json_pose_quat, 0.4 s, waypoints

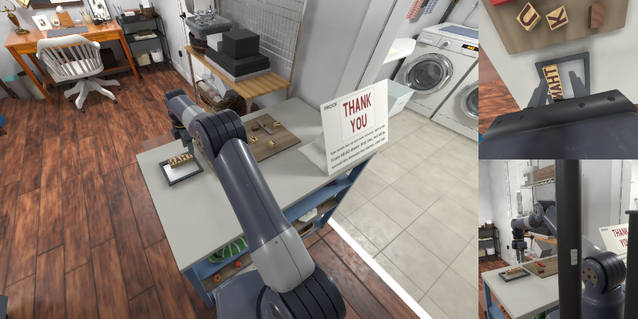R 670 218 93, 1 0 -100, -91 -42 -1, 44. Base. Head -12 47. Camera 20 138 688, 67 -14 -73, -21 -98 0
{"arm": {"position": [0.670, 0.218, 0.093], "rotation": [0.004, -0.842, 0.539, -0.003], "gripper": 0.044}, "base": [0.000, 0.000, 0.000], "head": [-0.208, 0.820]}

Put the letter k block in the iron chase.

{"arm": {"position": [0.680, 0.128, 0.082], "rotation": [0.004, -0.865, 0.501, -0.001]}, "base": [0.000, 0.000, 0.001], "head": [-0.206, 0.821]}
